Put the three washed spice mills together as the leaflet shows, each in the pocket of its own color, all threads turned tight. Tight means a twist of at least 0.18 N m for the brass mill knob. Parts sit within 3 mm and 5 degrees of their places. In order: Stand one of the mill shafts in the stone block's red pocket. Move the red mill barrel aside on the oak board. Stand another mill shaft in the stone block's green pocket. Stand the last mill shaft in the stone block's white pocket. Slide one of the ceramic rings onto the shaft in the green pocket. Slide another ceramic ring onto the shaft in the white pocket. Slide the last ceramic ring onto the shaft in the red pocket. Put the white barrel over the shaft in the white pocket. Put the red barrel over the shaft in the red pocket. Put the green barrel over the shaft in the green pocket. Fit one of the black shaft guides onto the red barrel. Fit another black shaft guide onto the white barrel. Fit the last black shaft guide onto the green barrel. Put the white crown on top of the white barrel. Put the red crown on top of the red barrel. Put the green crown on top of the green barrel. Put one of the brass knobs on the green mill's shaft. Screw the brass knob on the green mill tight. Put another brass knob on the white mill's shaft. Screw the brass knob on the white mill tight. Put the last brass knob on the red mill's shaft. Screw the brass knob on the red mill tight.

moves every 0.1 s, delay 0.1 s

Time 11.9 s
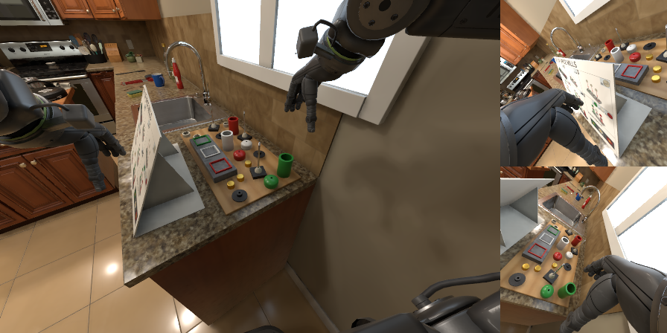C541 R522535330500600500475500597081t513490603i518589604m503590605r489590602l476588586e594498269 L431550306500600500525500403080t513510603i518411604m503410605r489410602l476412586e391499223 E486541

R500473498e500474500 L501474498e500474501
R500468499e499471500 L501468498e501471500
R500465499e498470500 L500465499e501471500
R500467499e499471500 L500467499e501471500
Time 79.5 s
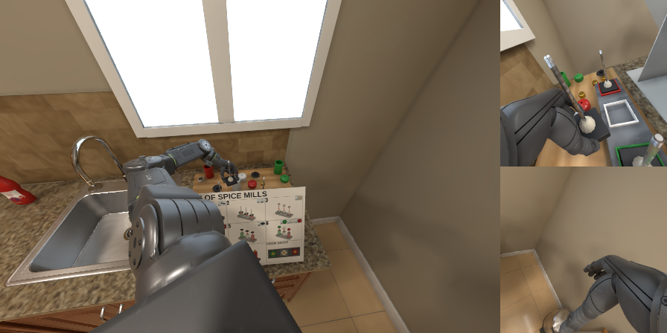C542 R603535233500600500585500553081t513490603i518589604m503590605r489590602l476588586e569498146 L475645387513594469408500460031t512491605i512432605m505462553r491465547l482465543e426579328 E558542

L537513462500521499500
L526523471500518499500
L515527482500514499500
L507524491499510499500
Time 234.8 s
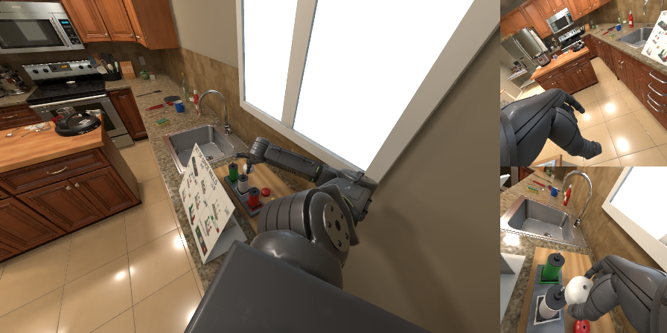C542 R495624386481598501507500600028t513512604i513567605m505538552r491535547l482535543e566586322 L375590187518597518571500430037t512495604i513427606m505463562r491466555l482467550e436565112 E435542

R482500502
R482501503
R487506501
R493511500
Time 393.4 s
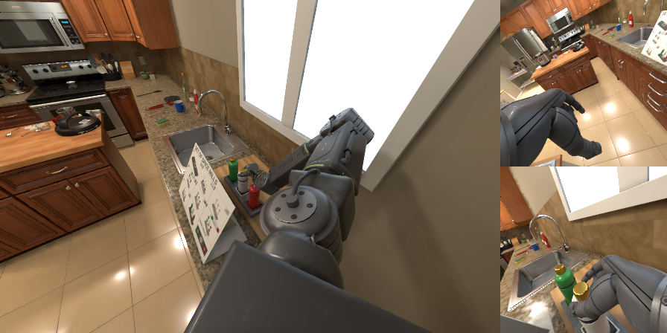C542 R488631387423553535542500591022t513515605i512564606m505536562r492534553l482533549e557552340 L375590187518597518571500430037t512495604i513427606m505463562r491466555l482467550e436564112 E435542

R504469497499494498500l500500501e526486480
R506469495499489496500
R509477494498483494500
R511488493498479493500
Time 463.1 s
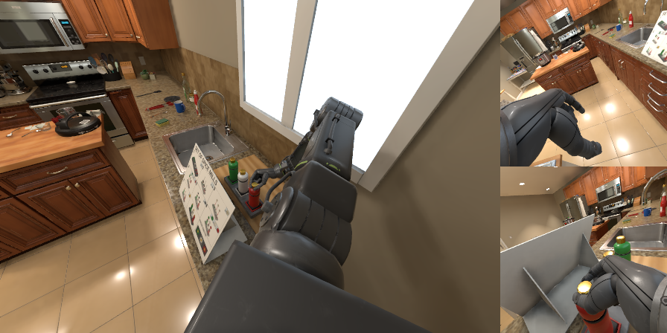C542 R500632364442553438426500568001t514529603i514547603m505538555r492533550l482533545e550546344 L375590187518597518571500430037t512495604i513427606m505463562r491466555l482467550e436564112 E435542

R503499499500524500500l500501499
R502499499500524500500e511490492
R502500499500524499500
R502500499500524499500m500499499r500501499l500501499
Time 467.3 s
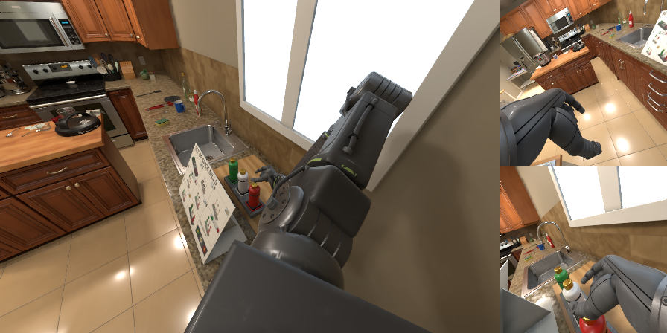C542 R502616369421553530536501593021t513516604i513563605m505537562r491534555l482533549e561529332 L375590187518597518571500430037t512495604i513427606m505463562r491466555l482467550e436564112 E435542

R506467513
R503481508
hold
hold
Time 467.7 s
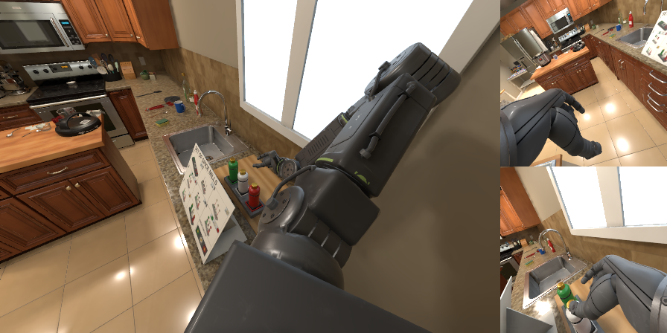C542 R504604374421553531536500593021t513516604i513563605m505537562r491534556l482533550e564519324 L375590187518597518571500430037t512495604i513427606m505463562r491466555l482467550e436564112 E435542

hold
hold
R501500499
hold
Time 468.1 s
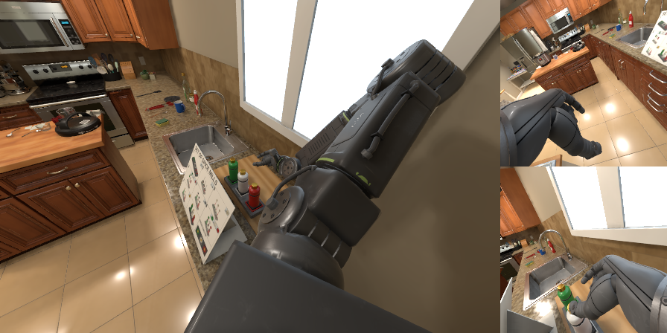C542 R504603374421553531536500593021t513516604i513563605m505537562r491534556l482533550e565519323 L375590187518597518571500430037t512495604i513427606m505463562r491466555l482467550e436564112 E435542

hold
hold
hold
hold
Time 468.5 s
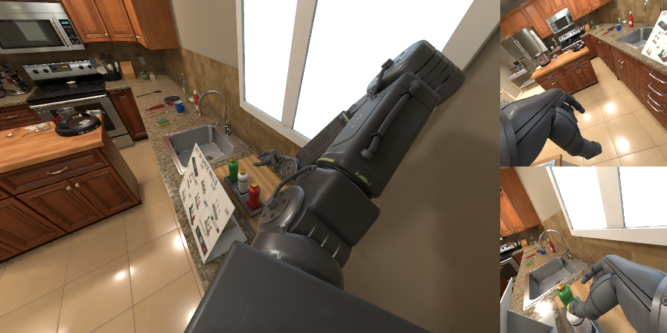C542 R504603374421553531536500593021t513516604i513563605m505537562r491534556l482533550e565519323 L375590187518597518571500430037t512495604i513427606m505463562r491466555l482467550e436564112 E435542

hold
hold
hold
hold
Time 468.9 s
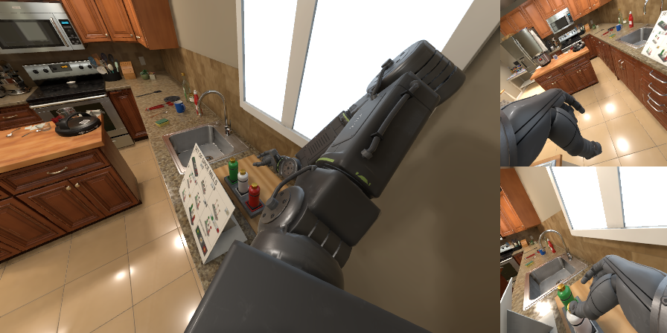C542 R504603374421553531536500593021t513516604i513563605m505537562r491534556l482533550e565519323 L375590187518597518571500430037t512495604i513427606m505463562r491466555l482467550e436564112 E435542

done
